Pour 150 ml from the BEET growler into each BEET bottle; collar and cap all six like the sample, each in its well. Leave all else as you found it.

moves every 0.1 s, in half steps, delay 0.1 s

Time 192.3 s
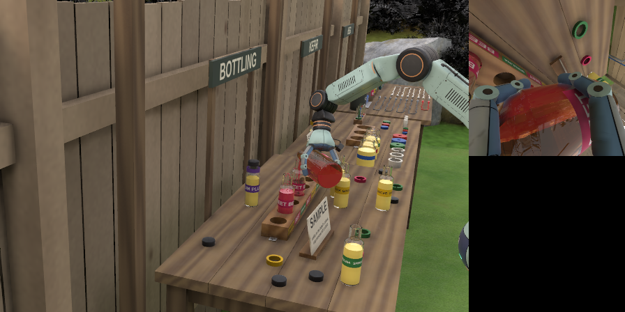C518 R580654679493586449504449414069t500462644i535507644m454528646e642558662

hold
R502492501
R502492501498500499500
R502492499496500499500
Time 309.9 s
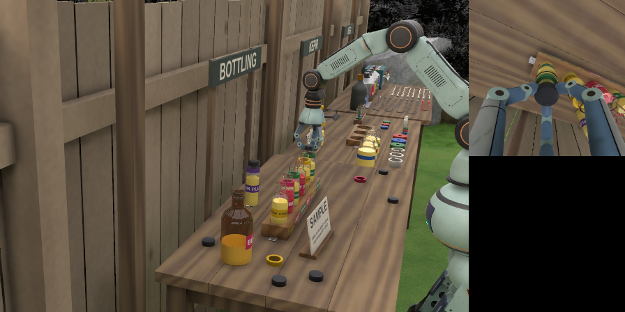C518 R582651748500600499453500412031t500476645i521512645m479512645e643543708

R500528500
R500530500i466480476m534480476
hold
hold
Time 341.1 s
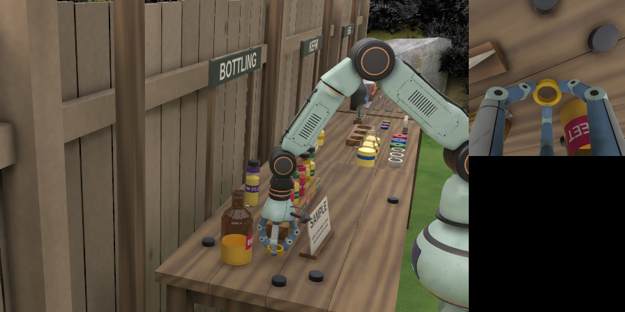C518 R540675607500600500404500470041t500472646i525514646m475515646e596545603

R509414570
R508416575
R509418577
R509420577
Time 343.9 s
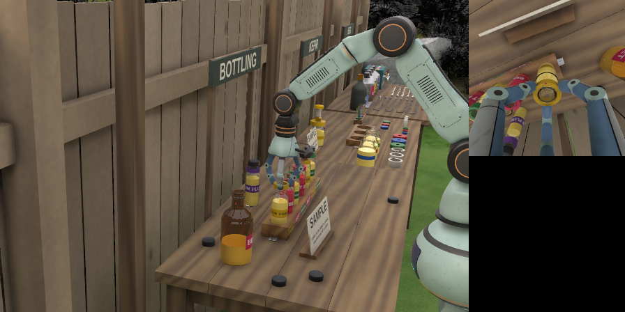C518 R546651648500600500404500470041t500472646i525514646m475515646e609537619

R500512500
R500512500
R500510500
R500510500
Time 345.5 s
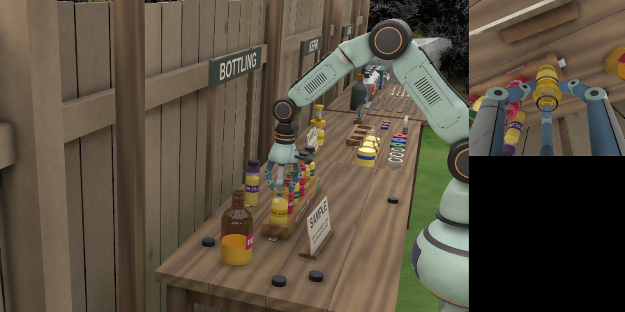C518 R546656648500600500404500470041t500472646i525515646m475514646e608538620

Rt500501500i499500500m501500500
Rt500498500i502501500m498501500
Rt500496500i504502500m497502500
Rt500492500i506503500m494503500
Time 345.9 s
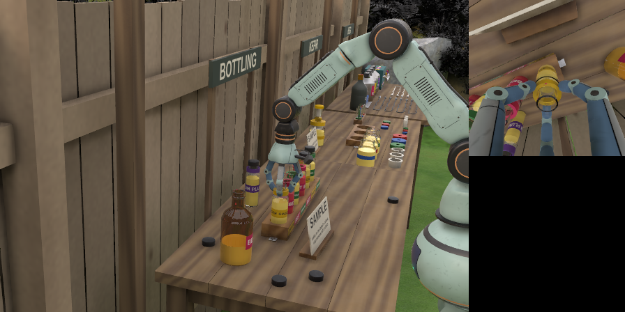C518 R546656648500600500404500470045t500470647i526516646m473515646e608538620

Rt500493500m495503500
hold
Rm499501500
hold
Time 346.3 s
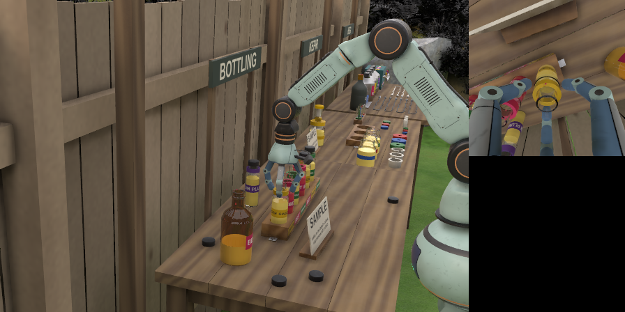C518 R546656648500600500404500470058t500463647i532518646m468518646e607538620

hold
R500488500
R500468500
R499450490t500502500i498499500m502499500
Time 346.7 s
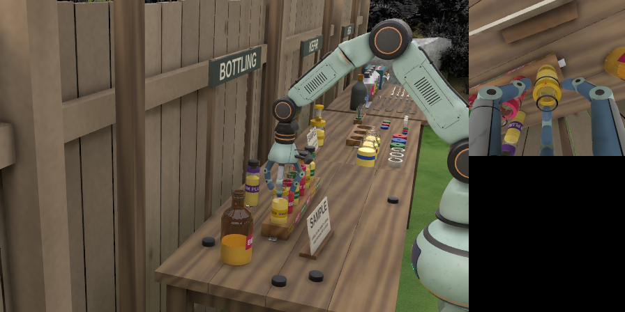C518 R546654648500600500404500470058t500463647i532519646m468518646e609537619

R498440471t500505499i494496499m506496499
R496448445t500502500i498499500m502499500
R494466420t500506499i493496499m507496499
R493494408t500502500i498499500m502499500
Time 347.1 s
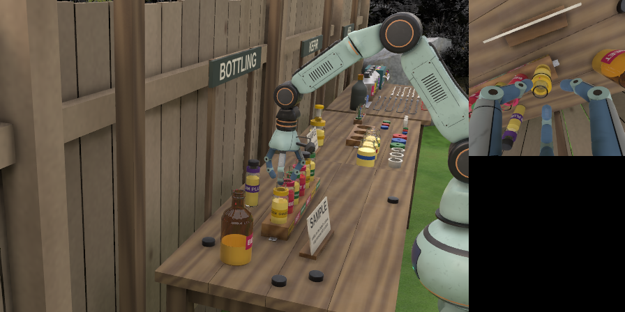C518 R546643639500600500404500470050t500466646i528516646m471516646e614532613

R492524406t500500501i501501501m499501501
R493546410t500498501
R493556414500500500500
R495560414
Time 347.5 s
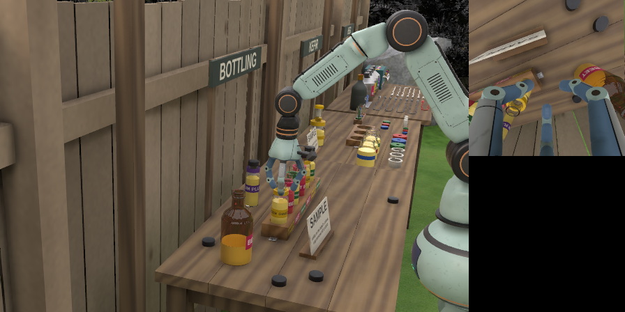C518 R544649619500600501404500470049t500467647i528517647m472516647e610533606

R495560414i501500500
R495560416
R494558418
R493558416
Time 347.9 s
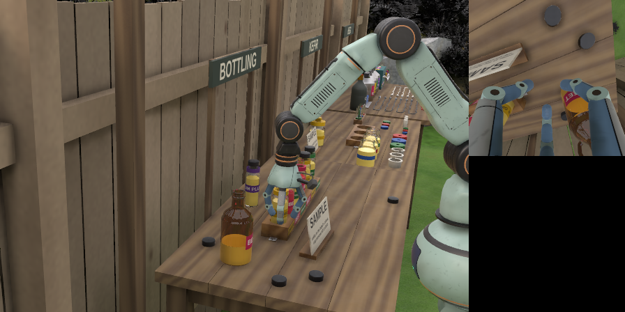C518 R543662600500600501404501470050t500467647i529517647m471517647e603538599

R493556414
R493554416
R496552418
R495542430
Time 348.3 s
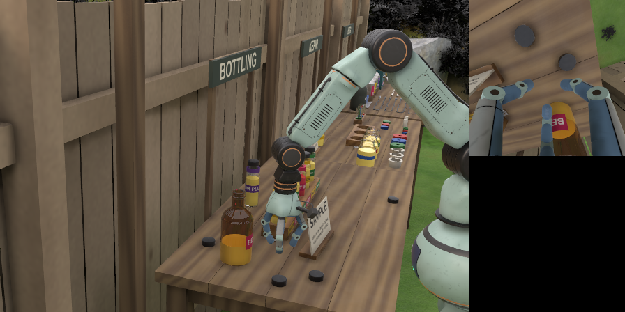C518 R541674582500600501404500470050t500467647i529517647m471517647e595546589

R497530449
R497516470
R500506487
hold
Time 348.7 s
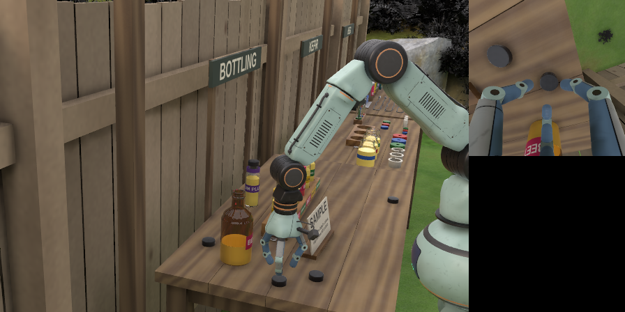C518 R541680572500600501404500470050t500467647i529517647m471517647e593549585

R501500502
hold
hold
R498512499
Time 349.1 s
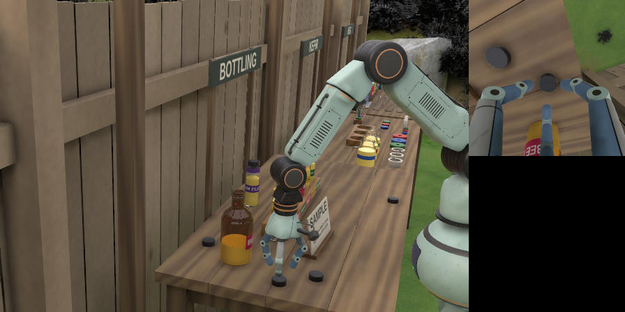C518 R541680572500600500404500470050t500467647i529517647m471517647e593549585

R498526499
R498532499
R498532501498500501500
R500528500
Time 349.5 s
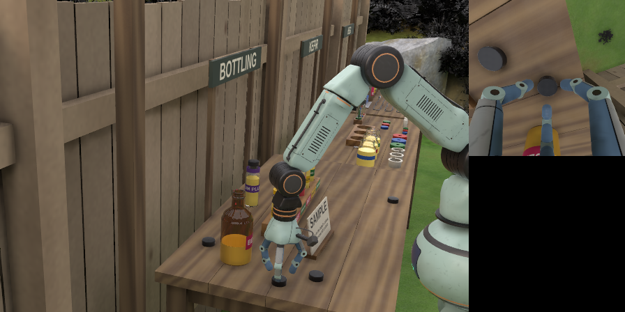C518 R540685572500600500404500470050t500467647i529517647m471517647e589553584

R500524500
R500514500
hold
hold
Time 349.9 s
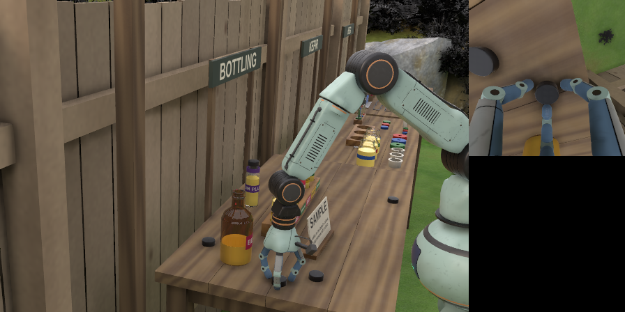C518 R540689572500600500404500470050t500467647i529517647m471517647e588555584

Rt500506500i494497500m505497500
Rt500503499i496498499m504498499
Rt500514495i483490493m517490493
Rt500524490i471483484m529483484
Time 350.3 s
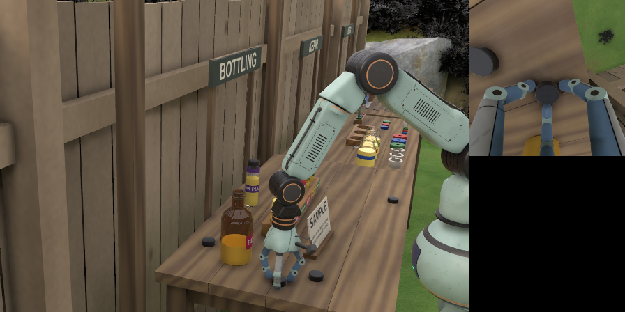C518 R540689572500600500404500470037t500473645i523513645m477513645e588555584

Rt500530485i465480476m535480476
Ri467482478
Ri468482478m532481478
hold
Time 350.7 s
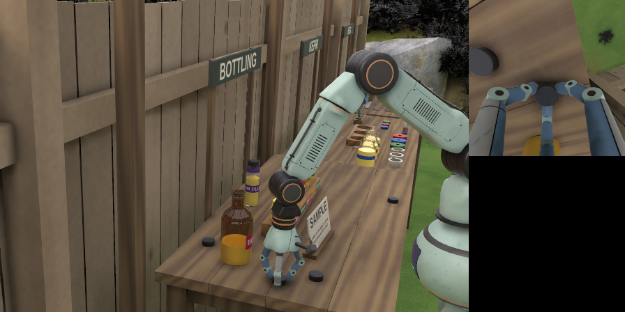C518 R540689572500600500404500470031t500476645i520512644m480512644e588555584

Rt500526486
hold
hold
R499482504
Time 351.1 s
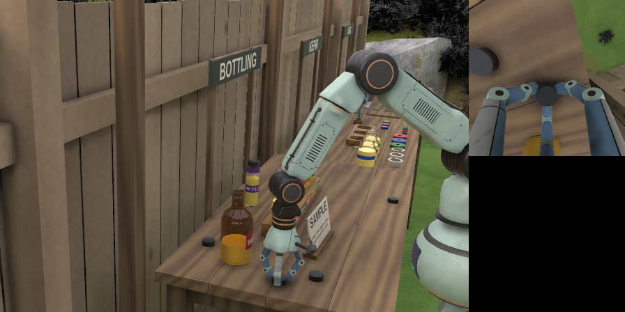C518 R540689572500600500404500470031t500476645i520512644m480512644e588555584

R500462513
R502446535
R504440555
R505434570
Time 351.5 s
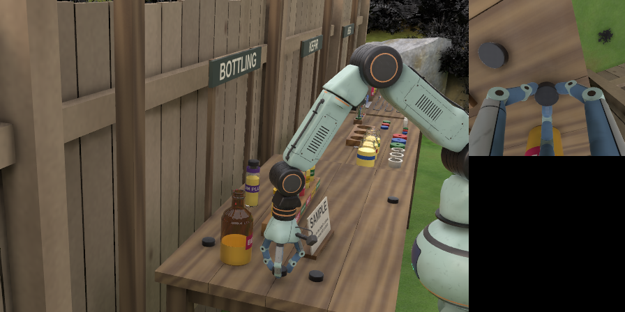C518 R540681577500600500404499470031t500476645i520512644m480512644e593548589

R504436576
R506440582
R507444586
R505448586
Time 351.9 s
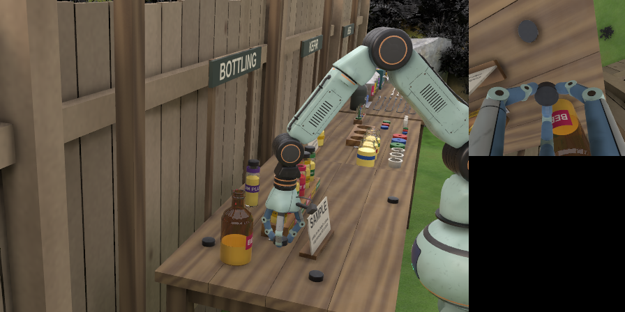C518 R542667594500600499404499470031t500476645i520512644m480512644e601539598

R506450588
R506450588
R506450588
R506450588
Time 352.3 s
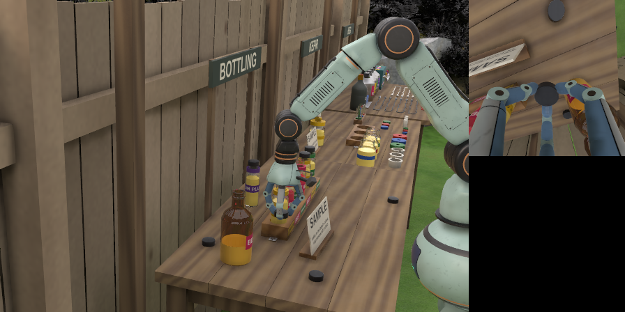C518 R543656613500600499404499470031t500476645i520512644m480512644e608535606

R506452588
R504450589
R506452588
R506460580
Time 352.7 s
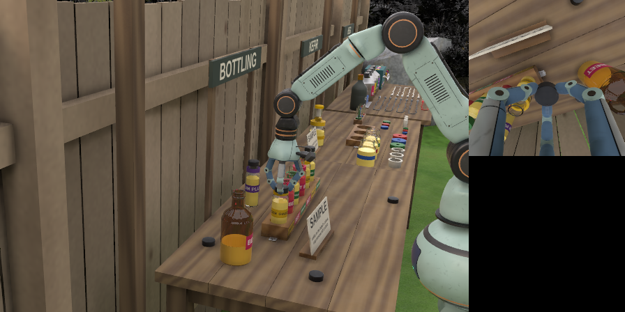C518 R545645633500600499404499470031t500476645i520512644m480512644e613532613

R505470570
R504492553
R503510537
R500512519
